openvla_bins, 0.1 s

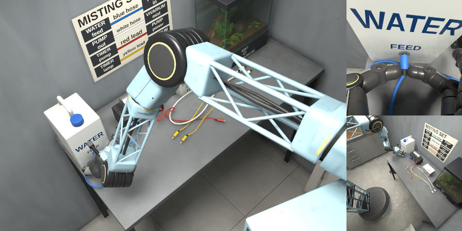R -280 159 1277, -39 -7 92, 77 -57 29, 7, tips 0 -16 158, 30 94 176, 0 14 160, -30 94 177. Camera 1106, -8 -63 -78

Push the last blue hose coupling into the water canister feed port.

125 125 131 128 128 128 0 128 128 128 128 128 128 128 128 128 128 128 128
